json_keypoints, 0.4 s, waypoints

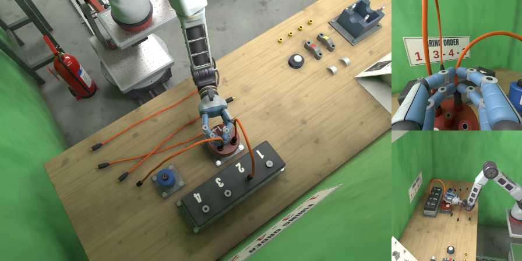R 973 -51 146, 93 -38 5, -37 -93 -5, 0, tips 19 -8 145, 18 7 144, -18 7 144, -18 -8 145. Base. Camera 1145 -248 926, -29 18 -94, 56 83 -2
{"arm": {"points": [862.3, -6.4, 140.9, 977.1, -42.2, 146.9, 969.6, -60.7, 146.0], "thumb": [18.6, -8.3, 144.8], "index": [18.4, 7.0, 144.0], "middle": [-18.4, 7.5, 144.2], "ring": [-18.4, -8.4, 144.6]}, "base": [0.0, 0.0, 0.000]}

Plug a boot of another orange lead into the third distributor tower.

{"arm": {"points": [862.3, -6.5, 139.3, 981.0, -32.6, 145.2, 965.7, -70.5, 143.5], "thumb": [18.7, -18.4, 147.0], "index": [18.4, 18.9, 147.1], "middle": [-18.4, 19.3, 147.0], "ring": [-18.4, -18.7, 147.3]}, "base": [0.1, 0.0, 0.000]}
